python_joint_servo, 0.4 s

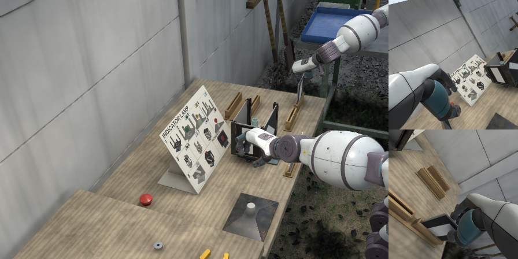R joints 69 80 -84 126 19 -67 61, 549 -456 914, 4 -40 -92, 100 -1 4, 16, tips 21 40 153, 33 77 154, 9 75 155. L joints 68 103 -73 130 60 -9 26, 529 409 1091, 38 -18 -91, -82 38 -42, 37, tips 22 -29 153, 34 -87 155, 9 -87 155. Torso joints 532. Base. Camera 170 1526 2029, 37 -73 -57, -91 -41 -6
right.servo_j([1.210, 1.400, -1.461, 2.197, 0.330, -1.169, 1.058])
right.gripper.move(0.016)
right.move_thumb(0.021, 0.040, 0.153)
right.move_index(0.033, 0.077, 0.154)
right.move_middle(0.009, 0.075, 0.155)
left.servo_j([1.179, 1.797, -1.270, 2.270, 1.040, -0.162, 0.450])
left.gripper.move(0.037)
left.move_thumb(0.022, -0.029, 0.153)
left.move_index(0.034, -0.087, 0.155)
left.move_middle(0.009, -0.087, 0.155)
torso.move(0.532)
base.move(0.000, 0.000, 0.000)

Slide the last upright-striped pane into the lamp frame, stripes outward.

right.gripper.move(0.006)
right.move_thumb(0.021, 0.044, 0.153)
right.move_index(0.033, 0.071, 0.154)
right.move_middle(0.009, 0.068, 0.154)
left.move_thumb(0.021, -0.029, 0.154)
